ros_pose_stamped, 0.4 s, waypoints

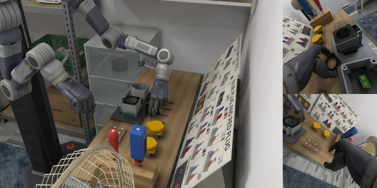R 369 -254 174, 0 0 -100, 100 -1 0, 26, tips 15 18 124, 15 75 125, 6 43 74, -10 41 66, -21 39 60. L 545 24 28, -13 -4 -99, -19 98 -1, 63, tips 15 -9 124, 24 -86 125, 6 -87 125, -10 -40 65, -21 -39 58. Base. Camera 806 -897 743, -27 79 -55, 95 31 -1
right_pose: {position: {x: 0.3694, y: -0.2544, z: 0.1738}, orientation: {x: 0.711, y: 0.704, z: 0.000, w: 0.001}}
right_gripper: {position: 0.0261}
right_thumb: {thumb_x: 0.0149, thumb_y: 0.0181, thumb_z: 0.1245}
right_index: {index_x: 0.0152, index_y: 0.0751, index_z: 0.1251}
right_middle: {middle_x: 0.0062, middle_y: 0.0432, middle_z: 0.0740}
right_ring: {ring_x: -0.0100, ring_y: 0.0406, ring_z: 0.0656}
right_little: {little_x: -0.0214, little_y: 0.0387, little_z: 0.0598}
left_pose: {position: {x: 0.5454, y: 0.0242, z: 0.0280}, orientation: {x: 0.094, y: -0.993, z: 0.011, w: 0.068}}
left_gripper: {position: 0.0627}
left_thumb: {thumb_x: 0.0154, thumb_y: -0.0088, thumb_z: 0.1241}
left_index: {index_x: 0.0239, index_y: -0.0863, index_z: 0.1253}
left_middle: {middle_x: 0.0063, middle_y: -0.0867, middle_z: 0.1251}
left_ring: {ring_x: -0.0096, ring_y: -0.0400, ring_z: 0.0648}
left_little: {little_x: -0.0210, little_y: -0.0390, little_z: 0.0584}
base: {forward: 0.0000, left: 0.0000, turn_left: 0.000}

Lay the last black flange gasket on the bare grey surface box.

right_pose: {position: {x: 0.3694, y: -0.2543, z: 0.1738}, orientation: {x: 0.711, y: 0.704, z: 0.000, w: 0.001}}
right_gripper: {position: 0.0262}
right_thumb: {thumb_x: 0.0147, thumb_y: 0.0179, thumb_z: 0.1245}
right_index: {index_x: 0.0151, index_y: 0.0750, index_z: 0.1251}
right_middle: {middle_x: 0.0061, middle_y: 0.0432, middle_z: 0.0742}
right_ring: {ring_x: -0.0100, ring_y: 0.0406, ring_z: 0.0657}
right_little: {little_x: -0.0212, little_y: 0.0386, little_z: 0.0598}
left_pose: {position: {x: 0.5479, y: 0.0246, z: 0.0488}, orientation: {x: 0.094, y: -0.993, z: 0.011, w: 0.072}}
left_gripper: {position: 0.0601}
left_thumb: {thumb_x: 0.0158, thumb_y: -0.0103, thumb_z: 0.1241}
left_index: {index_x: 0.0238, index_y: -0.0847, index_z: 0.1253}
left_middle: {middle_x: 0.0063, middle_y: -0.0862, middle_z: 0.1251}
left_ring: {ring_x: -0.0098, ring_y: -0.0402, ring_z: 0.0650}
left_little: {little_x: -0.0207, little_y: -0.0390, little_z: 0.0583}
base: {forward: 0.0001, left: 0.0000, turn_left: 0.000}
